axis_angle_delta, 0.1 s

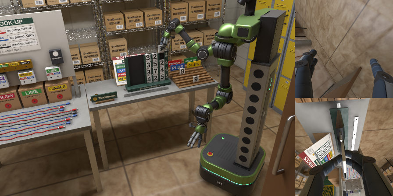R 745 -3 1094, 19 38 -90, -84 53 5, 1, tips 0 -10 145, 12 8 147, -12 9 147. L 86 562 693, 1 59 -81, -2 -81 -59, 126, tips 0 75 145, 12 -74 147, -12 -74 147. Base. Camera -478 1674 1760, 56 -66 -49, -78 -62 -6

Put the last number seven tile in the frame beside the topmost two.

right position: -0.1 0.0 -1.6; rotation: -0.57 -0.61 -0.55 0.1; gripper: 0.0; thumb: 0.0 0.9 -0.3; index: 0.0 -0.8 -0.3; middle: 0.0 -0.7 -0.3
left position: 0.0 0.0 0.0
base: 0.0 0.0 0.0
